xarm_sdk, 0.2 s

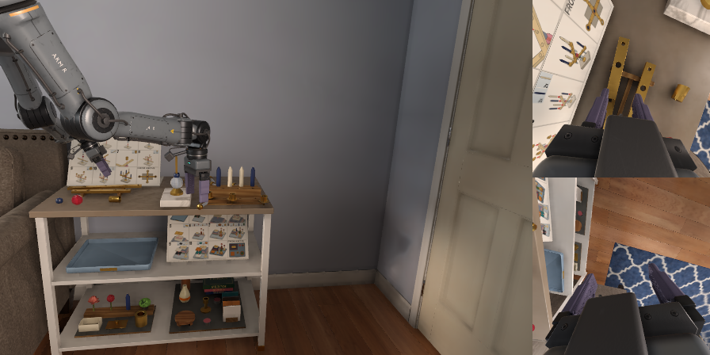R 533 -33 879, 0 0 -100, 0 -100 0, 94. L 389 588 832, 43 -13 -89, -27 -96 1, 44. Base. Camera 51 -1058 1225, 58 78 -24, 81 -59 5
right.set_servo_cartesian([532.7, -33.2, 878.6, -179.9, 0.0, 0.0])
right.set_gripper_position(850)
left.set_servo_cartesian([389.1, 587.7, 832.4, 179.6, -26.9, -15.7])
left.set_gripper_position(397)
base.move(0.0, 0.0, 0.0)

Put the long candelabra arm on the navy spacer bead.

right.set_servo_cartesian([532.9, -33.6, 879.1, -180.0, 0.0, 0.0])
left.set_servo_cartesian([372.3, 608.7, 820.2, 179.7, -26.9, -18.4])
base.move(0.1, -0.1, 0.0)
